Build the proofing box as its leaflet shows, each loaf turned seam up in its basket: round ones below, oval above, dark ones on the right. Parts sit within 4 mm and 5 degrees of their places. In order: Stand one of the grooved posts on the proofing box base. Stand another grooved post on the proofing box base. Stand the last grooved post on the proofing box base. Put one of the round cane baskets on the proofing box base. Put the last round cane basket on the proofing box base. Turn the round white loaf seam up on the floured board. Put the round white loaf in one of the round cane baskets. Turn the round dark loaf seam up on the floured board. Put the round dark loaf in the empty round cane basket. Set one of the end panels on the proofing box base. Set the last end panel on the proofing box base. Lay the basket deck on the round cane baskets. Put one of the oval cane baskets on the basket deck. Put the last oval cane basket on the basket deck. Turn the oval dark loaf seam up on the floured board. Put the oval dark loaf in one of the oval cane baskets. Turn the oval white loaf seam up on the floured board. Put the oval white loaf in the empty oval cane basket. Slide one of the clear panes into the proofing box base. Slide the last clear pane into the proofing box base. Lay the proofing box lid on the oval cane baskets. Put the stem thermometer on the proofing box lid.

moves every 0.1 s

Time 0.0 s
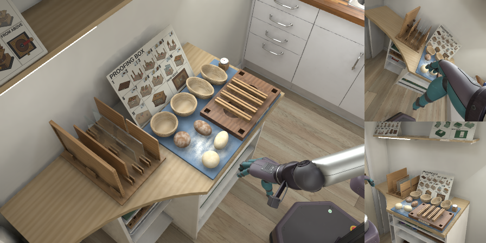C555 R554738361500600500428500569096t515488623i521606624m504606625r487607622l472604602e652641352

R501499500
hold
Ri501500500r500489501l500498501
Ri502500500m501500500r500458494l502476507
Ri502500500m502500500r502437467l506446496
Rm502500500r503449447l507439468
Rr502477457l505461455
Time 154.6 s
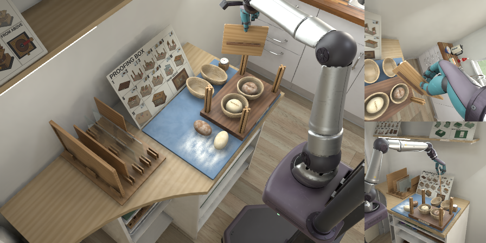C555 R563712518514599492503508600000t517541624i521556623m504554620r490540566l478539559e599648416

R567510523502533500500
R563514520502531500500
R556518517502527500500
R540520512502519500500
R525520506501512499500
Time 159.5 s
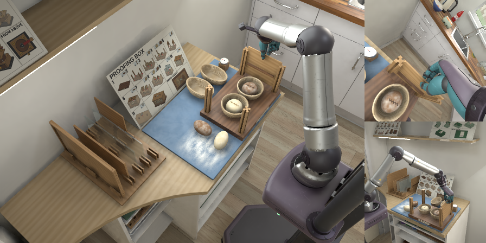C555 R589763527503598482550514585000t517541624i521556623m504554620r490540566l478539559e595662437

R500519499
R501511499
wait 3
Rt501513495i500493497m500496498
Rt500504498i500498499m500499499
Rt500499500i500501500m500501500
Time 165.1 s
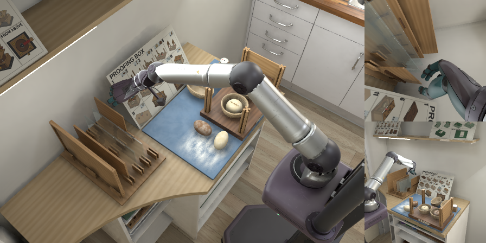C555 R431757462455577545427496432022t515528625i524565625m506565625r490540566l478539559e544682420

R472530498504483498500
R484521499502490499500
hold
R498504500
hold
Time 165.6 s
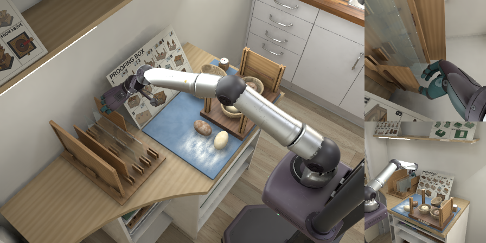C555 R423766461450577540438500421022t515528625i524565625m506565625r490540566l478539559e537697423

hold
hold
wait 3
R503499500
R503498501
R503498501
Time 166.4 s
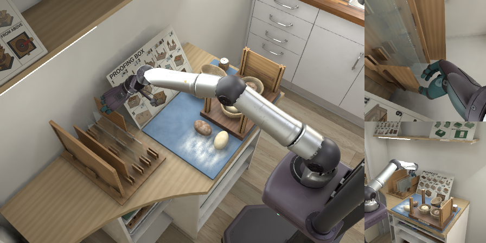C555 R423766461450577540438500421022t515528625i524565625m506565625r490540566l478539559e537697423

hold
hold
hold
R501508501
R501517502
R500524503
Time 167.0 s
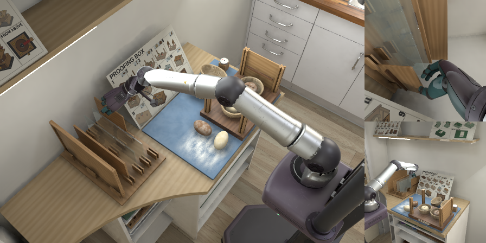C555 R423769462450577540438500422022t515528625i524565625m506565625r490540566l478539559e537699423

R499522503
R500515502
hold
hold
hold
hold
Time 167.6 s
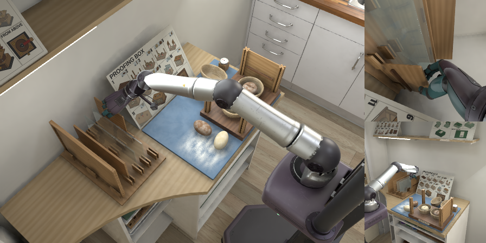C555 R422774462450577540438500422022t515528625i524565625m506565625r490540566l478539559e536703424

Rt501514498i498495500m498493498
Ri498491497m498491496
Rt502514497i498491497m498492496
Rt502513497i499491497m500492496
Rt502515495i499492497m500492496
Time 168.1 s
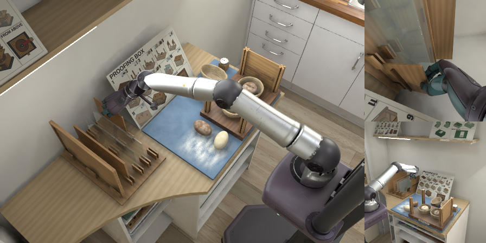C555 R422775463450577540438500422001t516541623i521557623m504557622r490540566l478539559e536703424

Rt502517494i499492497m500492496
Rt502519492
Rt502520491
Rt502521490
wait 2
R502487500
R502476500
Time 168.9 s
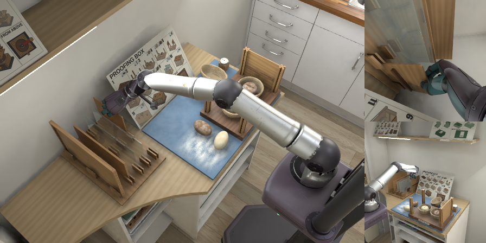C555 R422773463450577540438500421000t516543623i521557623m503558622r490540566l478539559e536703424

R505465499500500500500
R512461497
R527460493499499500500e521455497
R544462488e533441498
R557464486498498500500e542436498
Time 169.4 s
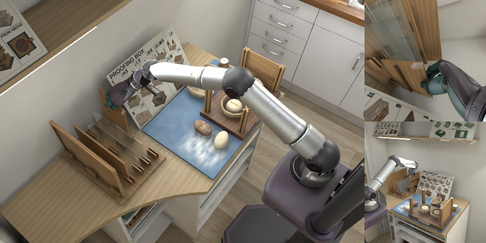C555 R431758461449577539439500421000t517543623i521559624m503557621r490540566l478539559e542688423

R563466484498498499500e546439495
R566468486
R567469489499498498500
R568469493
R568469497501499498500
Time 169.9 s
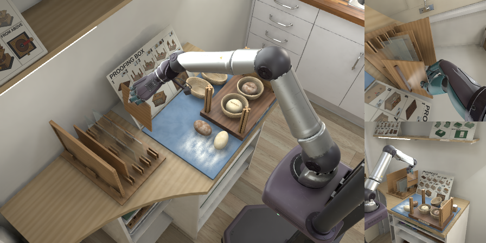C555 R457745456449578537441499420000t517543623i521559624m503557621r490540566l478539559e562664419

R568469501502500498500
R568470504503500498500
R569471508503500498500
R569472509503500498500
R569472510504500498500
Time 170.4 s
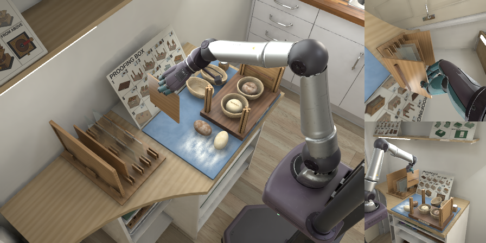C555 R485733459451577540441504420000t517544623i521559624m503557621r490540566l478539559e581650411

R569473510504500498500
R570474510504500497500
R570475509
R571477509503500497500
R571479508503499498500
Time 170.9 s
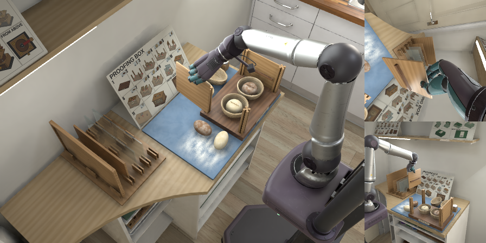C555 R513723463453576544441510420000t517544623i521559624m503557621r490540566l478539559e595644399

R572482507503499498500
R573485507502499498500
R570490506502499497500
R564496506
R549504504501500498500
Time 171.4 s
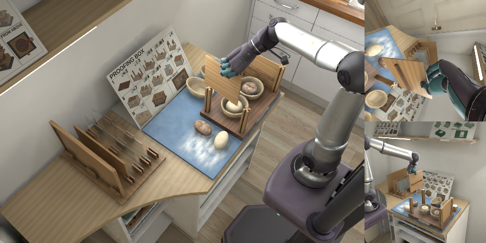C555 R538719466454576546442514419000t517544623i521559624m503557621r490540566l478539559e604641390

R533510503
R518509502
hold
hold
R502500500
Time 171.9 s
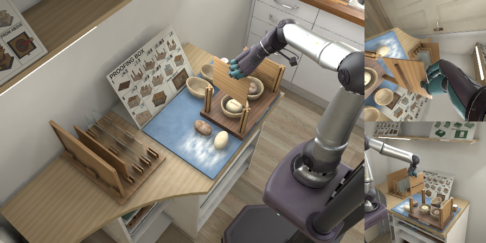C555 R546721467454576546442514420000t517544623i521559624m503557621r490540566l478539559e605641389

hold
hold
hold
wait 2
R500500499
hold
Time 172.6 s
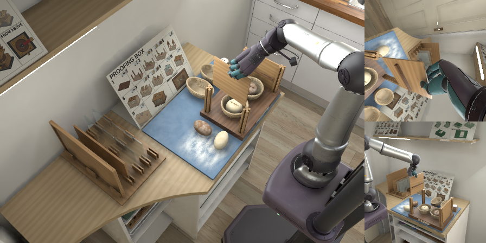C555 R546722467455576546442515420000t517544623i521559624m503557621r490540566l478539559e605641389

hold
hold
R501501500500498500500
R502502501499496501500
R502503501499495501500
R502503502498495502500
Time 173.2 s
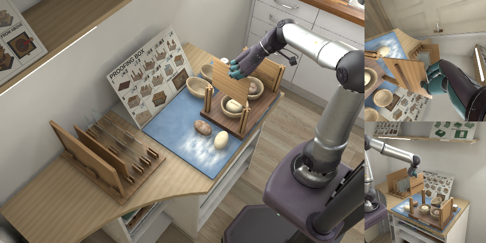C555 R546722467453576544445514418000t517544623i521559624m503557621r490540566l478539559e604642391

R502503501498495502500
R503503502498495502500
R503504501498495501500
R502505501499496501500
R501506500
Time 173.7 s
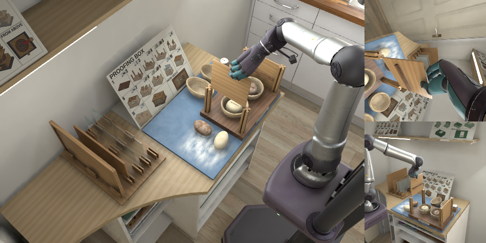C555 R547724468448576539451510414000t517544623i521559624m503557621r490540566l478539559e602642396

R501507500
R501508499
R501508500
hold
hold
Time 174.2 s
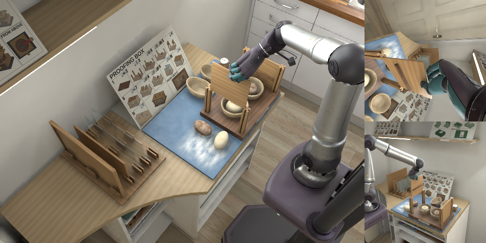C555 R546727468448576538451510413000t517544623i521559624m503557621r490540566l478539559e601643398

hold
hold
R502507499
R503514499
R503524499499499501500
R503531499
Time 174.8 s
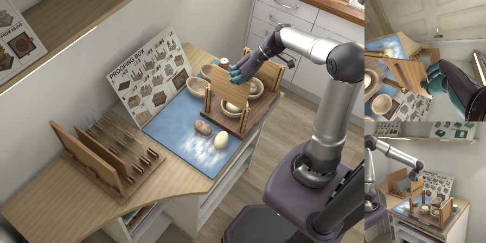C555 R547731468447576538451510413000t517544623i521559624m503557621r490540566l478539559e601643400

R502538500
R501541499500500500500e496507524
R501543499
R501543499
R501543499
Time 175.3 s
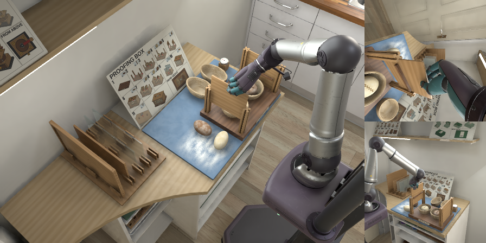C555 R547748468447576537452509413000t517544623i521559624m503557621r490540566l478539559e598646410

R501543499
R502539499
R502533499
R502525499
R501519498
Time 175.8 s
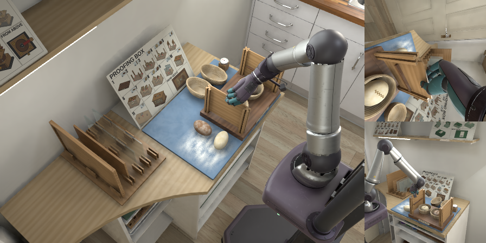C555 R547764468447576537452509413000t517544623i521559624m503557621r490540566l478539559e595651420

R501511499
hold
R501501499
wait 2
Rt500510496i500495498m500496498
Rt501500500i500499500m500499500
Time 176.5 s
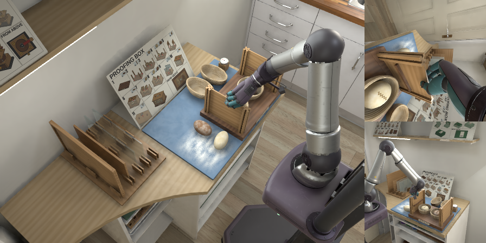C555 R547767468447576537452509413000t517543623i521560624m503557621r490540566l478539559e594652422

Rt500498500i500502500m500502500
R500498499t500496500i500504500m500504500
R500490500i500504500m500504500
R500481499
R501475499t499492501i501501501m501502502
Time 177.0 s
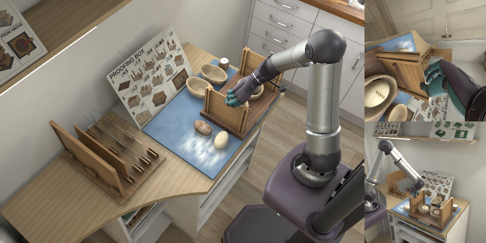C555 R547763468447576537452509413008t517539623i521564624m503561622r490540566l478539559e594651421

R501475499t499491501i502500501m502502503
R501482500t499491501i502500501m502503503
Rt499495501m502502502
Ri501501500m501502500
Rt499499500m501501500
hold
Rt500499500
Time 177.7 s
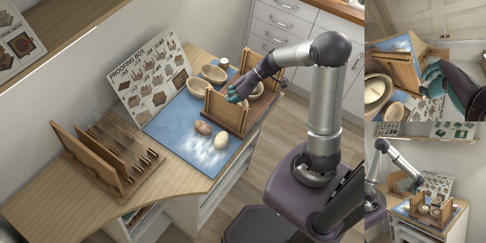C555 R547758468447576537452509413021t515529624i524565625m506565625r490540566l478539559e596649416

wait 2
R490498495
R478497491499501499500
R460495484498501499500
R448493480498502499500
R438493477498502499500
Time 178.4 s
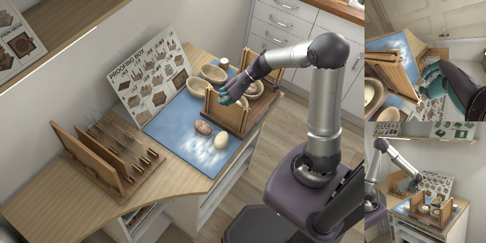C555 R536757464448577537451508413022t515528624i524565625m506565625r490540566l478539559e593648414

R434493475498503499500
R431495474498502498500
R431496475497502498500
R431499475497502499500
R430500476497503499500
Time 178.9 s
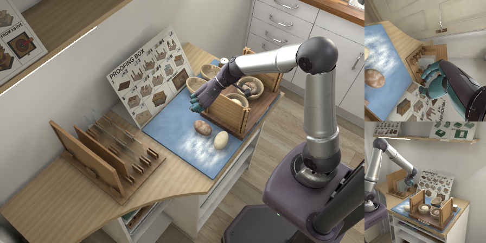C555 R508755454452580535448507415022t515528624i524565625m506565625r490540566l478539559e585649411

R430502476497503499500
R430502475498503499500
R431503475498503500500
R431503475497503500500e465518503
R431503476497503500500e463520502
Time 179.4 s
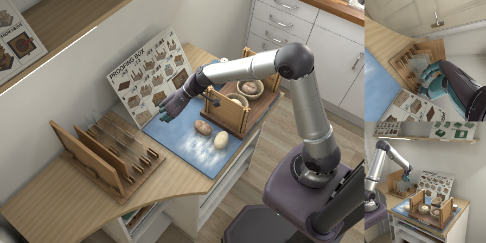C555 R482757444455582535445505417022t515528624i524565625m506565625r490540566l478539559e571655411

R431504476497504500500
R431504475497504500500
R432505475497503500500
R432506475497502500500
R432508476498502499500
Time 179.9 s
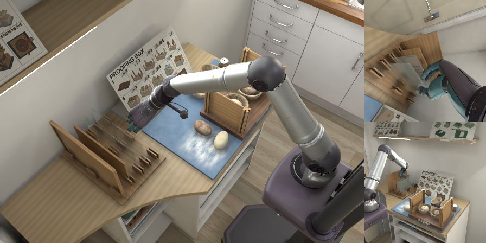C555 R451759432458585532441501419022t515528624i524565625m506565625r490540566l478539559e554665409

R432509476498502499500
R433510476498502500500
R436511477498502500500
R442512480e461553489
R456514485500501500500e469548493
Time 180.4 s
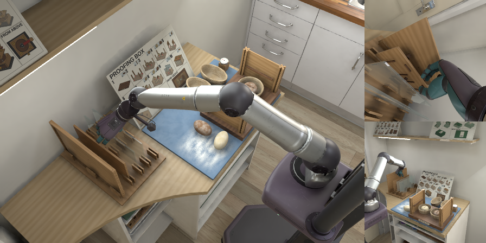C555 R423764422460587530439500421022t515528624i524565625m506565625r490540566l478539559e535684401

R471515491500501500500
R486511497
hold
R499501500
R501500500
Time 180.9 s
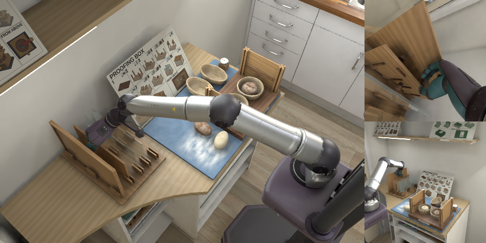C555 R416768419461587531438500421022t515528624i524565625m506565625r490540566l478539559e530693400

hold
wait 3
R502498501
hold
R503498501
hold
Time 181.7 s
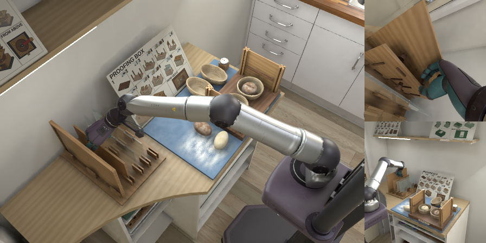C555 R416768420461587531438500421022t515528624i524565625m506565625r490540566l478539559e530693400

hold
hold
R501508501
R500517502
R500523503
R499522503
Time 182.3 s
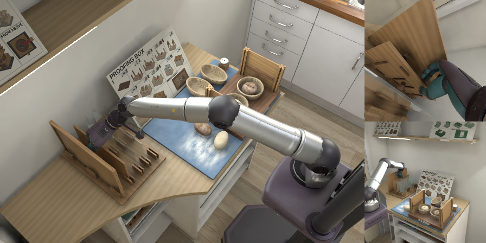C555 R415771420461587531438500421022t515528624i524565625m506565625r490540566l478539559e529696401

R500516502
hold
R502502500
hold
hold
hold
